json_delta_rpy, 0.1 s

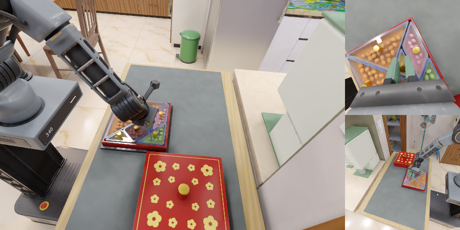R 520 71 74, 16 58 -80, 97 -24 1, 15. Camera 647 -380 599, -6 66 -75, 99 14 5

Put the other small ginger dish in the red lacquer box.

{"arm": {"grip": 0.28}}
